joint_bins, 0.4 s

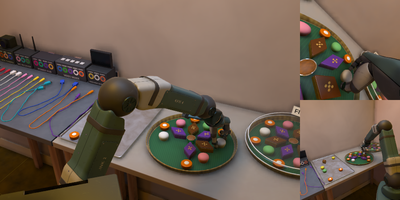R joints 64 24 100 18 -11, 331 -536 27, -10 -7 -99, 57 -82 0, 28, tips 15 17 124, 15 77 125, 7 43 74. Torso joints 477. Base. Camera -579 -85 849, 82 -17 -54, -22 -97 -3

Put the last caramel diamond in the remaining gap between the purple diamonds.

123 119 124 141 126 80 128 127 128 128 129 128 128 128 128 128 128 128 128
